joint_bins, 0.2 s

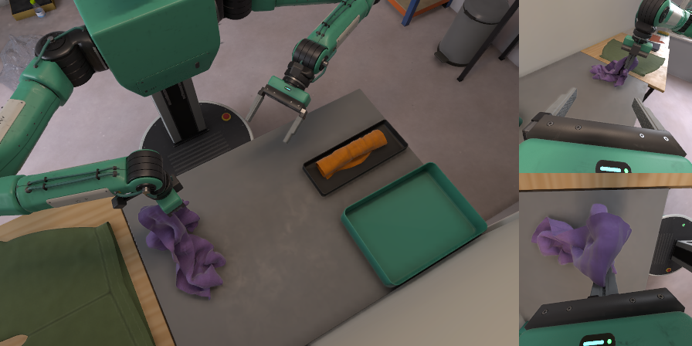R joints 92 46 -87 117 92 -91 152, 513 -171 906, 4 4 -100, -99 -16 -4, 2. L joints 81 71 -77 136 90 -30 1, 480 130 1003, 40 -82 -42, -90 -44 0, 106. Torso joints 515. Base. Camera 899 -113 1767, -38 19 -91, 49 87 -2

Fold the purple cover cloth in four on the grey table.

135 132 144 128 140 129 79 0 128 128 128 128 128 128 128 246 128 128 128 128
